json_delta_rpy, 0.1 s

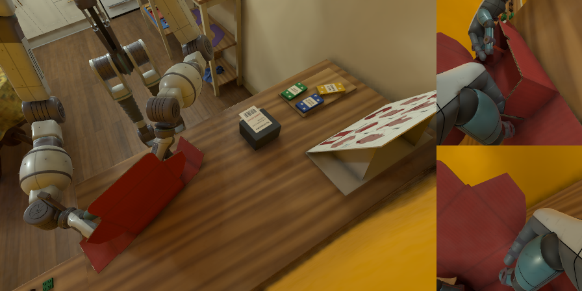R 636 -210 65, -1 96 -28, 100 2 3, 0, tips 23 43 153, 25 72 154, 9 55 86. L 587 -31 27, 36 15 -92, -40 92 -1, 0, tips 15 -46 152, 26 -61 154, 9 -56 77. Base. Camera 952 35 688, -49 18 -85, 50 86 -11

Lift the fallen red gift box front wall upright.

{"right": {"grip": 0.04, "thumb": {"thumb_x": 0.4, "thumb_y": -2.9, "thumb_z": -0.1}, "index": {"index_x": -0.6, "index_y": 1.2, "index_z": -0.5}, "middle": {"middle_x": 0.0, "middle_y": 0.5, "middle_z": 1.4}}}
